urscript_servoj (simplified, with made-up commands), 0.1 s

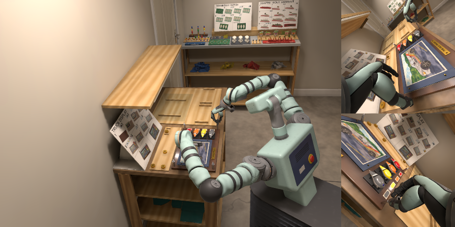R joints 137 60 -90 108 113 -73 67, 554 -37 90, -2 -8 -100, 84 55 -6, 6, tips 12 28 104, 20 45 105, 5 48 106. L joints 115 117 -73 119 138 -76 17, 480 337 110, 0 0 -100, -82 57 0, 41, tips 13 -2 104, 12 -76 105, 5 -37 62. Torso joints 85. Base. Camera -362 1131 1085, 64 -56 -53, -70 -71 -10
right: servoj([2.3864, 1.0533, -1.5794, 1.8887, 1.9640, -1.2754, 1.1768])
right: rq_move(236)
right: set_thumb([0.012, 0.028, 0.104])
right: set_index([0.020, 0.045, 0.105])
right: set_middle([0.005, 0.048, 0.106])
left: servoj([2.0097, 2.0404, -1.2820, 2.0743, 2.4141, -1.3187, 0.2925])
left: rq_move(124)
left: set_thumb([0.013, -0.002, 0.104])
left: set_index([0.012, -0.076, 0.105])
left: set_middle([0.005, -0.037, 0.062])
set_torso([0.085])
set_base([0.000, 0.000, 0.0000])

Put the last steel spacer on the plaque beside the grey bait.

right: servoj([2.3810, 1.0517, -1.5810, 1.8915, 1.9548, -1.2707, 1.1796])
right: rq_move(255)
right: set_thumb([0.011, 0.035, 0.103])
right: set_index([0.019, 0.043, 0.104])
right: set_middle([0.005, 0.043, 0.104])
left: servoj([2.0096, 2.0403, -1.2823, 2.0731, 2.4147, -1.3188, 0.2912])
left: rq_move(123)
left: set_index([0.012, -0.075, 0.105])
left: set_middle([0.006, -0.037, 0.062])
set_base([0.000, 0.000, -0.0005])
